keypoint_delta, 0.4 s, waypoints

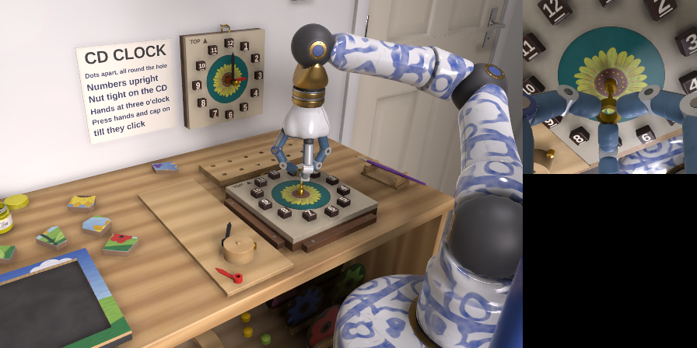R 92 413 796, 0 100 0, 90 0 -44, 16, tips 0 -17 132, 14 7 132, -14 6 132. Base. Camera 489, 1 46 89, 100 -3 0

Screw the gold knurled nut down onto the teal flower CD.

R501506502513499493486499506t500504498i494496496m506496496 B500500500
